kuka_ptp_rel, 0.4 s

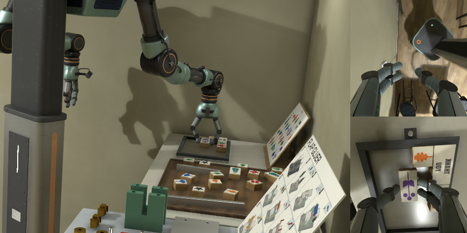R joints 18 -1 64 -1 -81 58, 504 -231 34, 0 -1 -100, 54 -84 1, 34, tips 0 -26 146, 12 26 147, -12 26 147. L joints -37 -3 129 -3 -93 33, 220 230 118, 0 0 -100, -82 -58 0, 25, tips 0 22 145, 12 -21 146, -12 -21 146. Torso joints 894. Base. Camera -1165 -1409 560, 76 61 -21, 64 -77 9

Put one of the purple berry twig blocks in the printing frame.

R: PTP_REL {A1 -5.74, A2 -5.29, A3 7.18, A4 -15.92, A5 4.43, A6 3.00}
R: GRIP(41.2)
R: SET_thumb({thumb_x 0.0, thumb_y -3.2, thumb_z 0.2})
R: SET_index({index_x 0.0, index_y 1.8, index_z 0.1})
R: SET_middle({middle_x 0.0, middle_y 3.0, middle_z 0.1})
L: GRIP(26.0)
